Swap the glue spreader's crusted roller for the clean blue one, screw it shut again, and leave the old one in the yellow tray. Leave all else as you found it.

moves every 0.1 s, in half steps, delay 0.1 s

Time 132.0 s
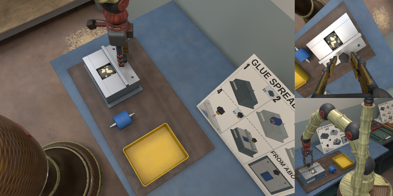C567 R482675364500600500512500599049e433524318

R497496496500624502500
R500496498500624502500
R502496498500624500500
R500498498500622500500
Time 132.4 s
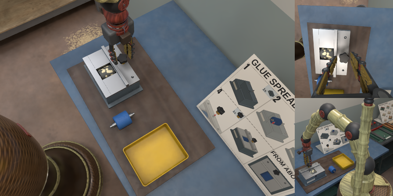C567 R482675364500600500585500553049e433524318

R498498498500620500500
R498496498502604500500
R498496498502582500476
R499496496500556500500
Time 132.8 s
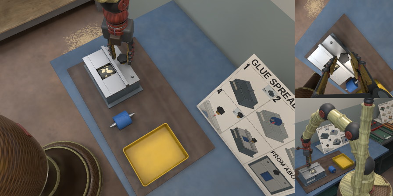C567 R482675364500600500597500477049e433524318

R500498498500534500500
R500498498500516500500
hold
hold
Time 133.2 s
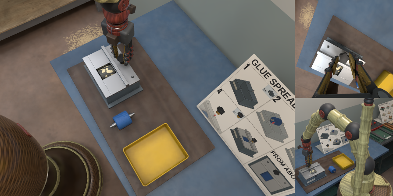C567 R482675364500600500590500456038e433524318

hold
hold
R498496498500450500500
R498496498500402500500
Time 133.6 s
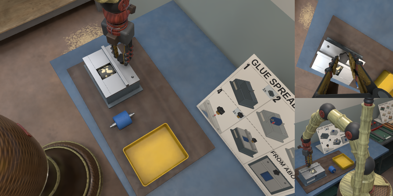C567 R482675364500600500591500458037e433524318

R498496498500378500500
R498496498500376498500
R498496498500374498500
R498496498500374498500
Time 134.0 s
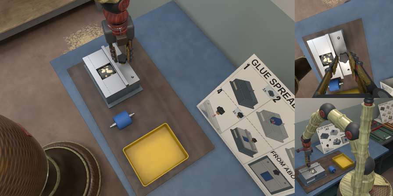C567 R482675364500600500591500542037e433524318

R498496498500376498500
R498496498500376500500
R496496499500376500500
R496496499500376500500
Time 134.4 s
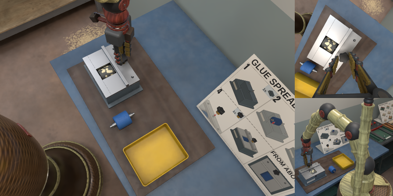C567 R483675364500600500525500597037e433524318

R496496499500376500500
R495496497500376500500
R495496497500376500500
R495496497500374500500
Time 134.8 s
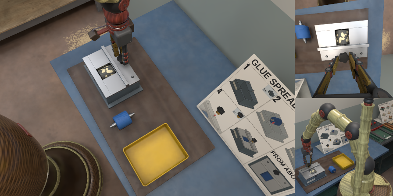C567 R483675364500600500441500581037e433524318

R495496497500374500500
R495496497500376500500
R495496497500376500500
R495496495500376498500
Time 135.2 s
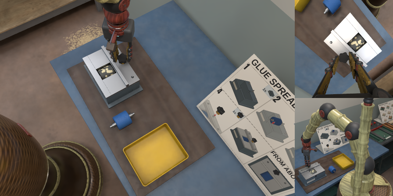C567 R483675365500600500400500506037e433524318

R495496495500376498500
R497496494500376498500
R497496494500374498500
R497496494500374498500
